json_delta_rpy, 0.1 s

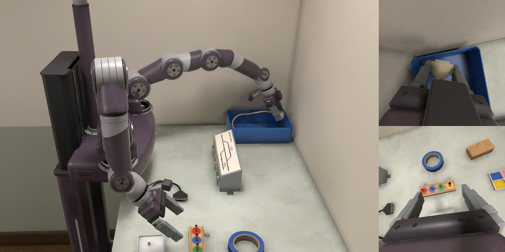R 273 -400 152, 67 5 -74, 5 -100 -2, 94. L 688 389 98, 48 -3 -88, -28 -95 -12, 54. Base. Camera 350 -1236 958, -4 87 -50, 100 5 0

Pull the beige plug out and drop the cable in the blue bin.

{"left": {"position": {"x": 0.2, "y": -0.1, "z": -13.8}, "grip": 0.47}}
